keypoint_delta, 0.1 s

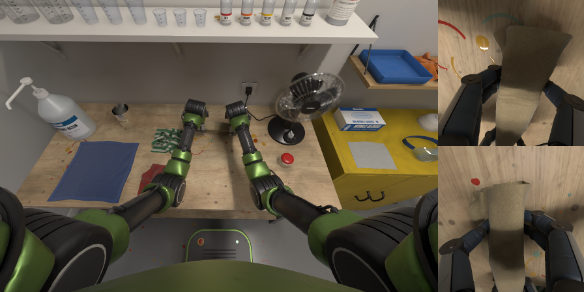R 75 743 564, 0 100 -1, -6 -1 -100, 34, tips 0 -33 144, 12 19 146, -12 17 145. L -94 743 576, 0 100 -1, 5 1 100, 36, tips 0 45 145, 12 -6 145, -12 -11 147. Base. Head 0 58. Camera 1677, 0 85 53, 100 0 0

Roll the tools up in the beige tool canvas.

R500495501499500486501500511t500507499i500494499m500496499 L499495499500499481502499519t500490499i500507498m500510496 B500500500
